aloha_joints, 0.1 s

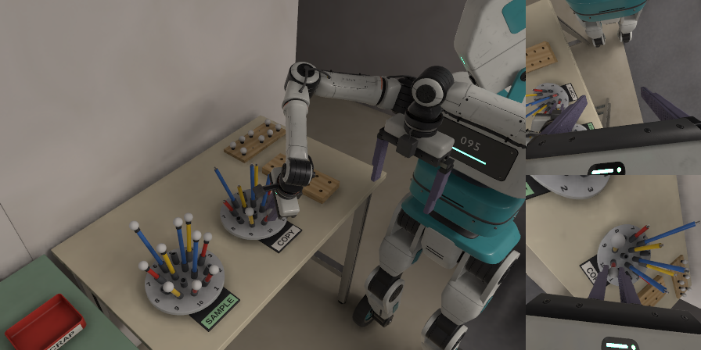R joints 105 41 -117 93 -93 94 77, 478 -342 117, -7 -43 -90, -45 -80 41, 23. L joints 128 7 -93 84 -52 96 -102, 370 -28 357, 0 0 -100, 0 100 0, 128. Torso joints 395. Base. Camera 1049 285 988, -50 -57 -65, -75 66 0
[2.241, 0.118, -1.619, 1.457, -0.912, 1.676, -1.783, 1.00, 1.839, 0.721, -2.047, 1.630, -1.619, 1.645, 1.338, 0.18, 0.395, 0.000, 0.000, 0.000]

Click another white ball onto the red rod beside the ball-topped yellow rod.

[2.241, 0.112, -1.619, 1.447, -0.911, 1.680, -1.786, 1.00, 1.833, 0.724, -2.052, 1.628, -1.620, 1.640, 1.334, 0.00, 0.394, 0.000, 0.000, 0.000]
